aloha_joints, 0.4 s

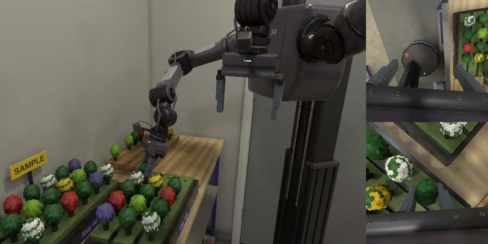R joints 68 33 -99 94 -51 -34 126, 517 -83 121, 38 9 -92, 24 -97 0, 36. L joints 157 62 -135 137 -83 31 -159, 332 260 417, 0 0 -100, 72 -70 0, 110. Torso joints 836. Base. Camera 616 760 546, -26 -93 -28, -96 26 2
[2.745, 1.089, -2.356, 2.396, -1.444, 0.536, -2.773, 1.00, 1.195, 0.577, -1.721, 1.634, -0.886, -0.598, 2.199, 0.33, 0.836, 0.000, 0.000, 0.000]

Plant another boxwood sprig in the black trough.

[2.743, 1.086, -2.356, 2.392, -1.443, 0.537, -2.774, 1.00, 1.180, 0.570, -1.729, 1.613, -0.862, -0.597, 2.180, 0.30, 0.836, 0.000, 0.000, 0.000]
